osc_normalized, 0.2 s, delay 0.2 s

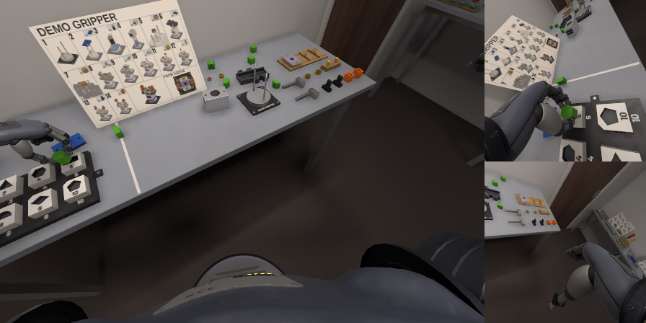R 340 -460 307, 0 0 -100, 87 -50 0, 96, tips 15 -12 123, 21 106 124, 4 106 125, -13 107 122, -28 104 102. L 490 430 80, 0 0 -100, -75 66 0, 24, tips 15 -26 124, 24 -66 125, 6 -65 125, -10 -42 56, -22 -42 51. Base. Camera 119 -11 506, 54 -8 -84, -15 -99 0

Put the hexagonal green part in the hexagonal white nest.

[0.000, 0.000, 0.000, 0.000, 0.000, 0.000, -1.00, 0.000, 0.000, 0.000, 0.000, 0.000, 0.000, 0.000, 0.000, 0.000, 0.000, 0.000, 0.000, 0.000, 0.000, 0.000, -0.021, 0.140, -0.026, -0.004, -0.008, 0.023, 0.80, 0.000, 0.000, 0.000, 0.000, 0.000, 0.000, 0.000, 0.000, 0.000, 0.000, 0.000, 0.000, 0.000, 0.000, 0.000, 0.000, 0.000, 0.000]
